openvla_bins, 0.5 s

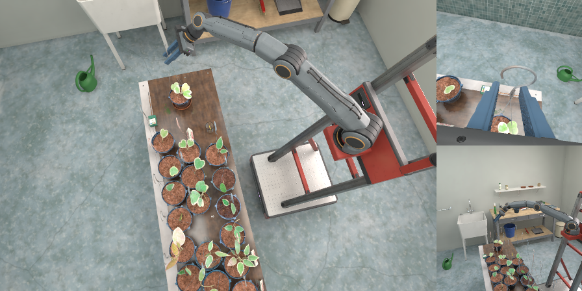R -258 -436 1267, -71 38 60, -24 -92 29, 34. Camera 1543, -1 -31 -95

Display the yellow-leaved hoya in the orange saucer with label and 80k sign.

137 125 122 126 130 127 68
